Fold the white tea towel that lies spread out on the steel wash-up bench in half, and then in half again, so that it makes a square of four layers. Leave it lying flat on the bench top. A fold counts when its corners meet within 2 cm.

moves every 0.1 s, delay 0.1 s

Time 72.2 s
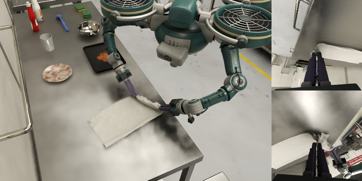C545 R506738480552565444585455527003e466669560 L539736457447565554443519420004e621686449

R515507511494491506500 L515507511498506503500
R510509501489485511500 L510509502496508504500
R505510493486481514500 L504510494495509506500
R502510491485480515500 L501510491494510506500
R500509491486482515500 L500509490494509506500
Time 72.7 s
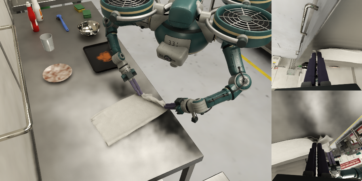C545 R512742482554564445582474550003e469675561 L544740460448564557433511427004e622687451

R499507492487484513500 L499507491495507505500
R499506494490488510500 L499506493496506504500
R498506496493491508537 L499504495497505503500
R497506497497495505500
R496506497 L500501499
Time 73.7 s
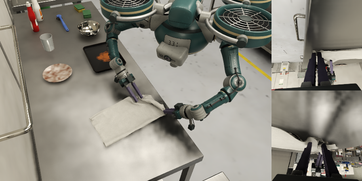C545 R509744476555564446570501572037e470680557 L543744456450564558424501435004e617688450

R499499501
R500493502
R501486502
R504481505
R507479510
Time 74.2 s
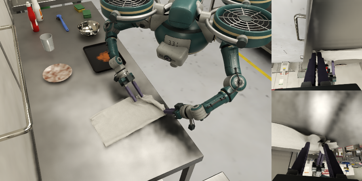C545 R509741476554565446570500571040e468675558 L543744456450564558424501435004e618688450

R511483517
R513489520e491473503
R512494519
R510496515
R506498508
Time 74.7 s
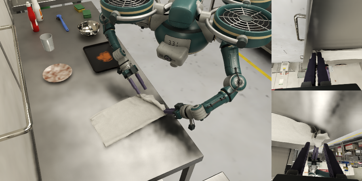C545 R515734485554565446570500571040e464663559 L543744456450564558424501435004e617688450

hold
hold
hold
L500500500500500500530
hold
hold
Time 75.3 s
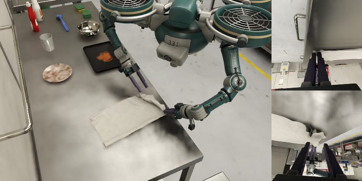C545 R516734486554564446570500571040e464663559 L543744456450564558424501435004e617688450

hold
hold
hold
hold
R500500501
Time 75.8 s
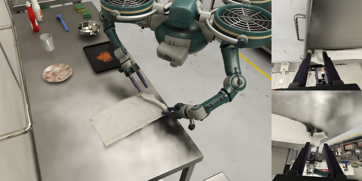C545 R516734486554564446570500571040e464663559 L543744456450564558424501435034e617688450

hold
L500499500
R499500500 L500497500
R495498503499500499500e504499508 L500490500499500500500
R489495508499501499500e519506526 L500482500498499499500
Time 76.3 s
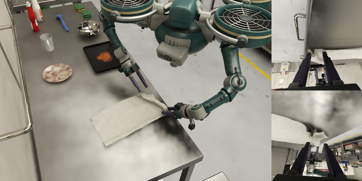C545 R515733486555564446570500571040e464663560 L543742456450565558424500435034e618687450

R481493514498501498500e538516544 L499478502498499498500
R476493518498501498500e547520545 L498478504498499498500
R475495518497501497500e541517531 L488484509498498498500
R477498517498501497500e530513518 L475491516497498498500
R479500514498501498500e522511511 L464497523497499498500
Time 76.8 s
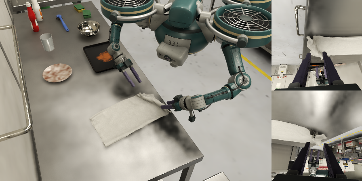C545 R504731495556560443571500570040e483670577 L539733460451569553426500432034e619684448

R482500512498501499500e518512506 L461499525497499498500
R486501510499501499500e515511504 L462499525498498498500
R488501509499501498500e513511501 L463499525498498498500
R490501507e510510500 L466503524498499498500
R493501504499500499500e508508500 L471510523498499498500
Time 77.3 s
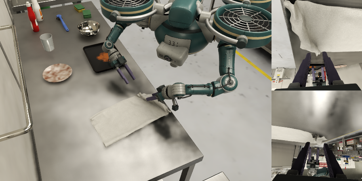C545 R497731500557556440573500569040e491676579 L520733473453573549428500431034e603686449

R497501502e505506500 L480518518498499499500
Re502502500 L489523513
L495522507
L498518503
R500500500 L499511501
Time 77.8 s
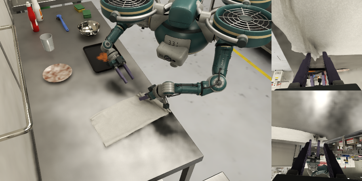C545 R496731501557556440572500569040e492677579 L514743479453574548428500430034e597690453

L500505501
hold
L500500500500500500466
L500500499
hold
hold
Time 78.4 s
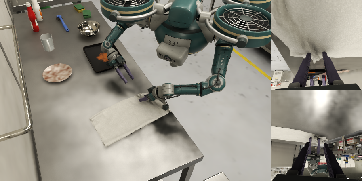C545 R496731501557556440572500569040e492677579 L514744479453574548428500430031e597691454

hold
hold
hold
hold
hold
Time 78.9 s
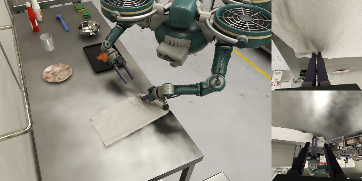C545 R496731501557556440572500569040e492677579 L514744479453574548428500430003e597691454

hold
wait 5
L500499500
L499493500
L498486501
L495477502
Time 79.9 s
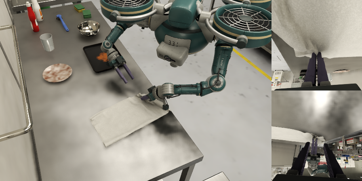C545 R496731501557556440572500569040e492677579 L513742479453574548428499430003e597690453

L492472504
L488469506e489487491
L486470507
L484472509501500500500
L484476510
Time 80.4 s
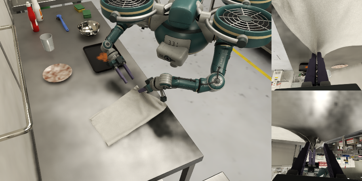C545 R496731501557556440573500569040e492677579 L508728482453575548428499430003e591684449

L486481509
L489486507
L494492504
hold
hold
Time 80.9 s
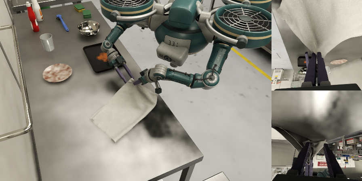C545 R496731501557556440572500569040e492677579 L503720486453574548428500430003e586682450

hold
hold
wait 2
R498503498500501500522
R496505496e501508495
R495506494500500500500e501511493
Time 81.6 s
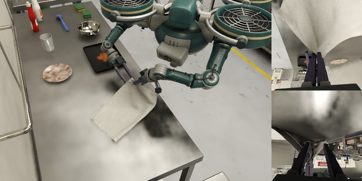C545 R495732500557556440573500568040e492678578 L503720486453574548428500430003e586682450

R495506493e500512492
R496506495
R497505496
hold
hold
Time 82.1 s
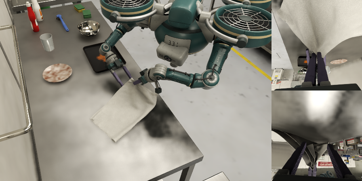C545 R493734498557556440573500569062e491682575 L503720486453574548428500430003e586682450

hold
hold
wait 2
R500499499496498503478
R501499497492495506500
R501498496487493509500
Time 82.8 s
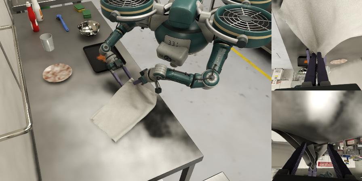C545 R493734497556555439571504570062e492683575 L503720486453574548428500430003e586682450

R501498495484491511500
R501497494482491513500
R502496494482490514500
R502496494482490514500
R502497495483490513500
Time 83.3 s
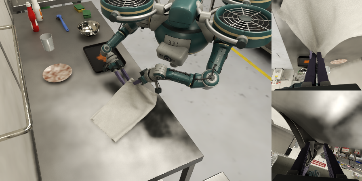C545 R494733495555549433555539574040e497687574 L503720486453574548428500430003e586682450

R501498495485491511500
R502498496487493509500
R505500494493496505500
R509502492497499502500
R512504489
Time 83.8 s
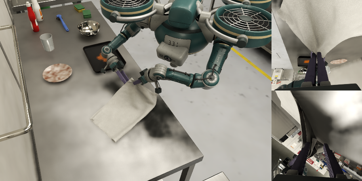C545 R496732492556544430538561569040e499690572 L503720486453574548428500430003e586682450

R515505489
R515505488
R514505488
R512504490
R510503492
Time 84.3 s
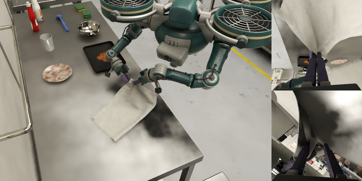C545 R503735486556543429538562569040e502693570 L503721486453574548428500430003e586682450

hold
R502501498
hold
hold
hold
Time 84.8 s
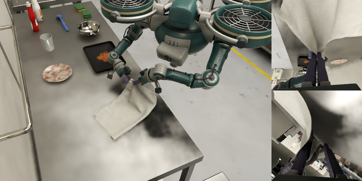C545 R505735484556544429538562569040e502693570 L503720486453574548428500430003e586682450

hold
R500500501504500498469
R499501502509500496500
R499500502514499493500
R500500503518499491500
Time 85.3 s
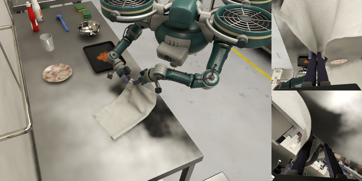C545 R504735485558547433541554573036e498693569 L503720486453574548428500430003e586682450

R500500505521500490500e472492493
R501500507523500488500
R502500508524500487500
R502500508525500487497
R503499508525500487500
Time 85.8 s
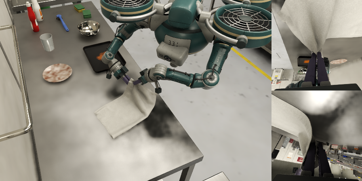C545 R505735488569556454547513587004e484689564 L503721486453574548428500430003e586682450

R503498508524500488506
R503497508523500488500
R503496509522500488500
R503496508519500490500
R503497506515500492497
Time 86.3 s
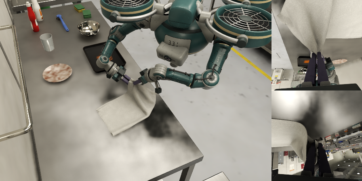C545 R507734492581553476545468583008e476688556 L503720486453574548428500430003e586682450

R502498503509500495500
R501499501504500498500
hold
R500501500500500501506
hold
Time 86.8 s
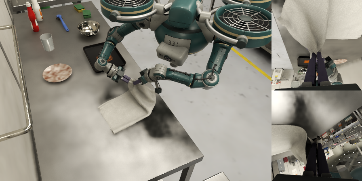C545 R507733493585550482543455578003e475688554 L503720486453574548428500430003e586682450

R500500500
hold
R500500500500500500497
hold
hold
R500500500500500500509
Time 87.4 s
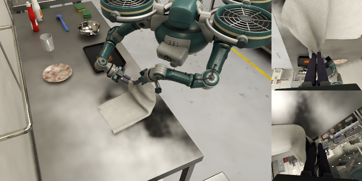C545 R507733493584551482543456578007e475688554 L503720486453574548428500430003e586682450

hold
hold
hold
hold
hold
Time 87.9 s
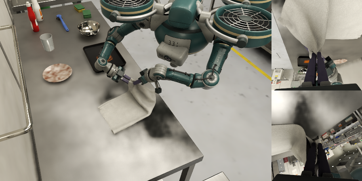C545 R507733493584551482543456578006e475688554 L503720486453574548428500430003e586682450

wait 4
R497497500
R495494500
R494494500
R495495500
hold
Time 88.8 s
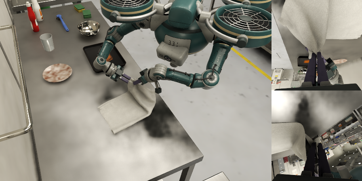C545 R505731493584551482543456578006e474687554 L503720486453574548428500430003e586682450

hold
hold
R500500500500500499497
hold
hold
hold
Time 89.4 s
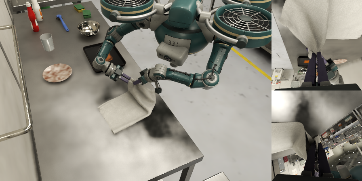C545 R505731493585550482543455578003e474687554 L503720486453574548428500430003e586682450

hold
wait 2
R500500500500500500509
hold
R499501500
R499502501
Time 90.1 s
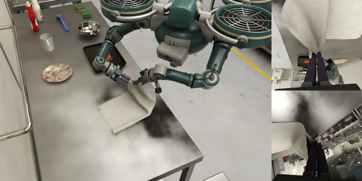C545 R505731493585550482543455578003e474687554 L503720486453574548428500430003e586682450

R499503502
R499503503
R499502502
R499501501
hold
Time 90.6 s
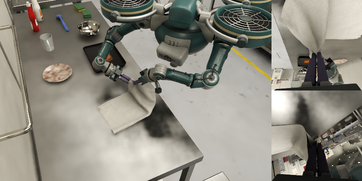C545 R504732494585550482543455578003e474687554 L503721486453574548428500430003e586682450

hold
R500502501
R499503502
R499503503
R499503503
hold
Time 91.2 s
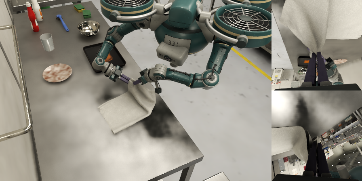C545 R504733494585550482543456579003e475687554 L503721486453574548428500430003e586682450

hold
hold
hold
hold
R499502502
